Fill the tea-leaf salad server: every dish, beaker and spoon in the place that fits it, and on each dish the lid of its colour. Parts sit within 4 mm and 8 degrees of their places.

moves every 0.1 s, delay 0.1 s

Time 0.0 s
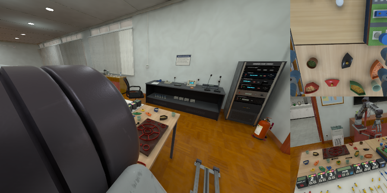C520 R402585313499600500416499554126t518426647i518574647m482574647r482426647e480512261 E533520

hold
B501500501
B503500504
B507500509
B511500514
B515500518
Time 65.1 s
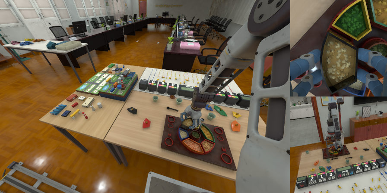C542 R573643345500600500551500414050t519468646i518534646m482534646r482468646e564495306 E515542

R500515500
R500517500
R500514500
R500511500
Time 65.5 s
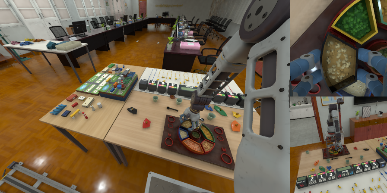C542 R573650345500600500551500414050t519468646i518534646m482534646r482468646e565499309 E515542

R500509500
hold
hold
R500500500
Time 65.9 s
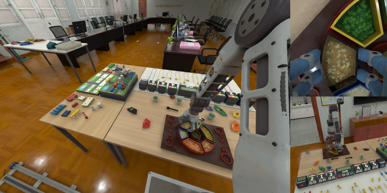C542 R573653345500600500551500414050t519468646i518534646m482534646r482468646e566502312 E515542

hold
Rt500508499i500486498m500487498r500512498
Rt500503499i500495499m500495499r500504499
R500501500t500499500i500501500m500501500r500499500
hold
Rt500499500i500501500m500501500
Ri500501500m500501500r500499500
R500500500t500497500i500503500m500503500r500497500
R500494500t500494500i500506500m500506500r500493500
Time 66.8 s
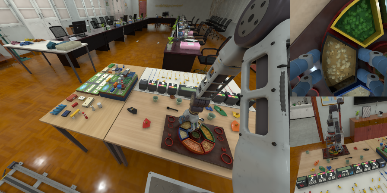C542 R573653345500600500551500414054t519466646i518536646m482536646r482466646e566502312 E515542

R500487500i500505500m500505500
R501482500i500502500m500502500r500496500
R504482501500501500500
R515488506500503500500
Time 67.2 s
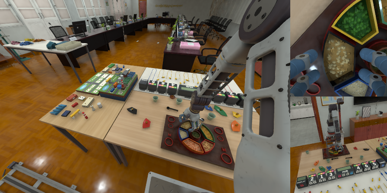C542 R573648345500600500552500414065t519460646i518541646m482541646r482460646e565499309 E515542

R527496511500504500500
R541500516500506500500
R551500520500507500500
R557501522500508500500
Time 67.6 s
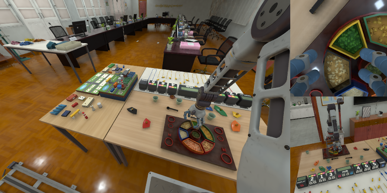C542 R584645349500600500546500411065t519460646i518541646m482541646r482460646e571499308 E515542

R558500523500509500500
R559500523500509500500
R558501523500508500500
R554504521500508499500
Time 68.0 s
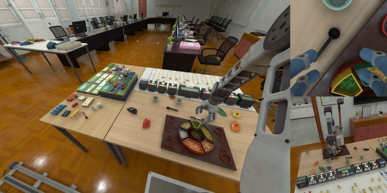C542 R609645359499600500535500406065t519460646i518541646m482541646r482460646e585506309 E515542

R548508518500507499500
R534510513500505499500
R521511509501503499500
R509507504
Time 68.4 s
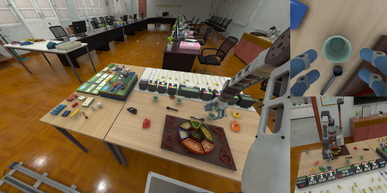C542 R629648366499600499525499403065t519460646i518541646m482541646r482460646e596517311 E515542

hold
R499499500500500500500
hold
hold
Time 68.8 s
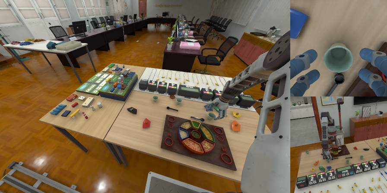C542 R632649367500600500524500403065t519460646i518541646m482541646r482460646e597519312 E515542

R499506500t500502500i500498500m500498500r500502500
R499511500t500505500i500495500m500495500r500505500
R499514500t500504500i500494500m500494500r500506500
R500513500t500501500i500499500m500499500r500501500
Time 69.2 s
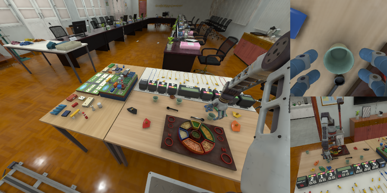C542 R632652367500600500524500403061t519462646i518539646m482539646r482461646e598520313 E515542

R500510500t500500501i500499500m500499500r500501500
R500506500t500501500m500499500
R500503500t500501500i500499500
hold
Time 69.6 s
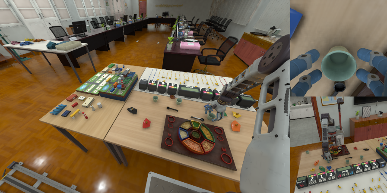C542 R632656367500600500524500403057t519464647i518536646m482536646r482464646e598523314 E515542

hold
Rt500501500i500498500m500499500r500502500
R501501500t500505500i500495500m500495500r500505500
Rt500508500i500492500m500492500r500508500
Rt500511500i500489500m500489500r500511500
Ri500492500m500492500r500508500
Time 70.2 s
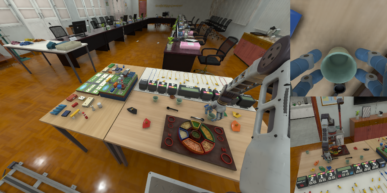C542 R632657367500600500524500403048t519468646i518532647m482532646r482468646e599524314 E515542

Rt500504499i500494499m500494499r500506499
Rt500506498i500490497m500490497r500510497
R500499498t500508497i500487496m500487496r500513496
R499493492500501500500t500508498r500511497
